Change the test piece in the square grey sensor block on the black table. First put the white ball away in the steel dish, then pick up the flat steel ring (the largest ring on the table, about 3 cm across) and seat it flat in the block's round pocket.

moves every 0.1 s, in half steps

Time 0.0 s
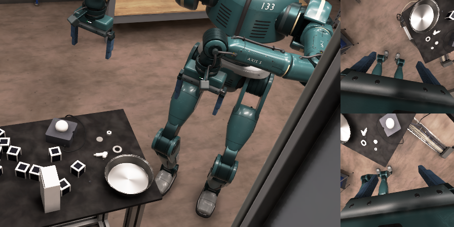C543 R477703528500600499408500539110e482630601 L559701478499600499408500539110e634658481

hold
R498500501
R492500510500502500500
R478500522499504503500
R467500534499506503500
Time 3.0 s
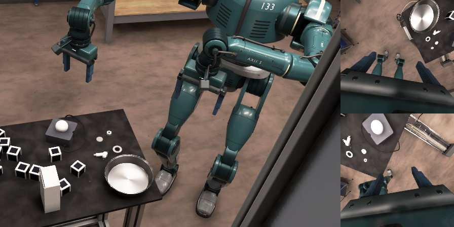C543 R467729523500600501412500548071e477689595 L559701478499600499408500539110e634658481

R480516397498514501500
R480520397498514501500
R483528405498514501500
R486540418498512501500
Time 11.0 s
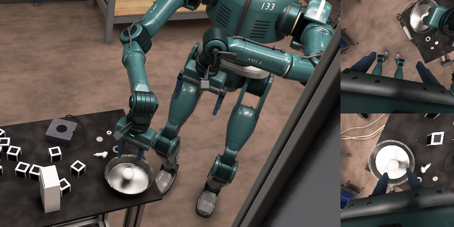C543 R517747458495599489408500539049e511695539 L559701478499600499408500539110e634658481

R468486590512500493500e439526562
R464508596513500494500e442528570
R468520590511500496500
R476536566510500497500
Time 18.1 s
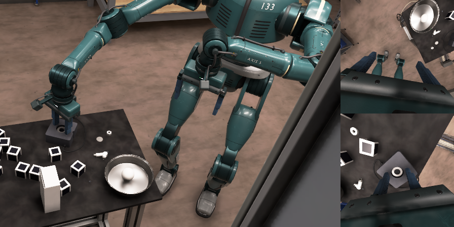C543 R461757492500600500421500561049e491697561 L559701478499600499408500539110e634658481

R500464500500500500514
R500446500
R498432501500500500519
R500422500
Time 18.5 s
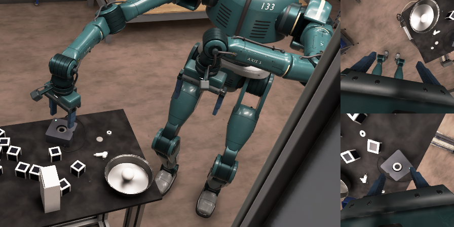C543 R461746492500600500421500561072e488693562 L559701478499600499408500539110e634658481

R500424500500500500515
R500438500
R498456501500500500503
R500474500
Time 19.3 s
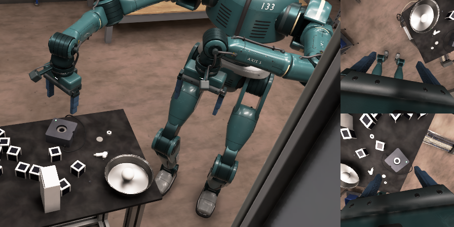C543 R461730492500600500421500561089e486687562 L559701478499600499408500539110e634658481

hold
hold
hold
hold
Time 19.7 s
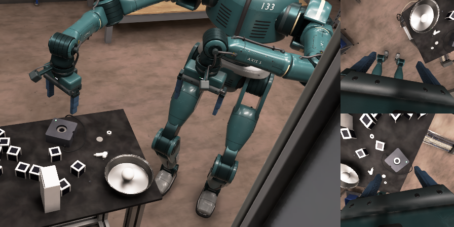C543 R461730492500600500421500561089e486687562 L559701478499600499408500539110e634658481

hold
hold
hold
hold
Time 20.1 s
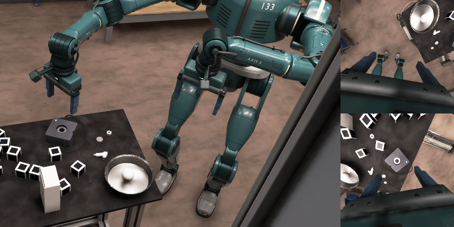C543 R461730492500600500421500561089e486687562 L559701478499600499408500539110e634658481

done
